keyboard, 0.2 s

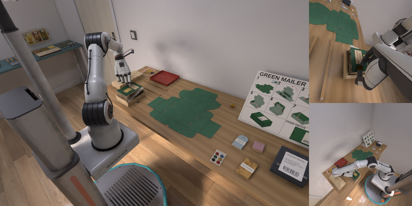R -262 660 1133, 2 100 1, 28 0 -96, 8, tips 23 45 155, 25 85 155, 9 64 89, -14 61 80, -31 60 72. Base. Camera 749, -6 60 80, 99 10 0

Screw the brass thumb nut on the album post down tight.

> a1 w2 e19 x8 thumb 1 1 0
